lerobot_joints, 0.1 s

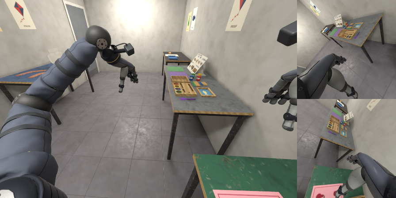R joints 126 42 -84 109 91 -95 67, 478 -141 417, 0 0 -100, 100 0 0, 96, tips 15 -12 123, 21 106 124, 4 106 125, -13 107 122, -28 104 102. L joints 95 67 -55 107 80 -98 35, 503 347 372, 0 0 -100, -100 0 0, 96, tips 15 12 123, 21 -106 124, 4 -106 125, -13 -107 122, -28 -104 102. Torso joints 673. Base. Head 28 32. Camera 129 43 587, 75 40 -53, 47 -88 0
{"right_j1.pos": 125.8, "right_j2.pos": 42.3, "right_j3.pos": -84.3, "right_j4.pos": 108.9, "right_j5.pos": 90.8, "right_j6.pos": -95.0, "right_j7.pos": 66.6, "right_grip.pos": 100, "right_thumb_x.pos": 14.9, "right_thumb_y.pos": -12.0, "right_thumb_z.pos": 123.1, "right_index_x.pos": 21.1, "right_index_y.pos": 105.6, "right_index_z.pos": 124.2, "right_middle_x.pos": 3.9, "right_middle_y.pos": 106.3, "right_middle_z.pos": 125.3, "right_ring_x.pos": -12.6, "right_ring_y.pos": 106.7, "right_ring_z.pos": 121.6, "right_little_x.pos": -28.2, "right_little_y.pos": 104.3, "right_little_z.pos": 102.2, "left_j1.pos": 94.8, "left_j2.pos": 67.0, "left_j3.pos": -54.9, "left_j4.pos": 106.6, "left_j5.pos": 79.8, "left_j6.pos": -98.1, "left_j7.pos": 35.1, "left_grip.pos": 100, "left_thumb_x.pos": 15.1, "left_thumb_y.pos": 12.0, "left_thumb_z.pos": 123.1, "left_index_x.pos": 21.1, "left_index_y.pos": -105.7, "left_index_z.pos": 124.2, "left_middle_x.pos": 4.0, "left_middle_y.pos": -106.2, "left_middle_z.pos": 125.3, "left_ring_x.pos": -12.5, "left_ring_y.pos": -106.9, "left_ring_z.pos": 121.5, "left_little_x.pos": -28.1, "left_little_y.pos": -104.4, "left_little_z.pos": 102.2, "t1.pos": 673.0, "forward.pos": 0.0, "left.pos": 0.0, "turn_left.pos": 0.0, "pan.pos": 28.1, "tilt.pos": 31.7}

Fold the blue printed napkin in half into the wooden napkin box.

{"right_j1.pos": 125.8, "right_j2.pos": 42.4, "right_j3.pos": -84.2, "right_j4.pos": 109.0, "right_j5.pos": 90.8, "right_j6.pos": -95.0, "right_j7.pos": 66.5, "right_grip.pos": 100, "right_thumb_x.pos": 14.9, "right_thumb_y.pos": -12.0, "right_thumb_z.pos": 123.1, "right_index_x.pos": 21.1, "right_index_y.pos": 105.6, "right_index_z.pos": 124.3, "right_middle_x.pos": 3.9, "right_middle_y.pos": 106.3, "right_middle_z.pos": 125.3, "right_ring_x.pos": -12.6, "right_ring_y.pos": 106.7, "right_ring_z.pos": 121.6, "right_little_x.pos": -28.2, "right_little_y.pos": 104.3, "right_little_z.pos": 102.2, "left_j1.pos": 94.8, "left_j2.pos": 66.8, "left_j3.pos": -54.9, "left_j4.pos": 106.6, "left_j5.pos": 79.7, "left_j6.pos": -98.2, "left_j7.pos": 35.3, "left_grip.pos": 100, "left_thumb_x.pos": 15.1, "left_thumb_y.pos": 12.0, "left_thumb_z.pos": 123.1, "left_index_x.pos": 21.1, "left_index_y.pos": -105.7, "left_index_z.pos": 124.2, "left_middle_x.pos": 4.0, "left_middle_y.pos": -106.2, "left_middle_z.pos": 125.3, "left_ring_x.pos": -12.5, "left_ring_y.pos": -106.9, "left_ring_z.pos": 121.5, "left_little_x.pos": -28.1, "left_little_y.pos": -104.4, "left_little_z.pos": 102.2, "t1.pos": 673.0, "forward.pos": 0.0, "left.pos": 0.0, "turn_left.pos": -3.8, "pan.pos": 28.1, "tilt.pos": 31.7}
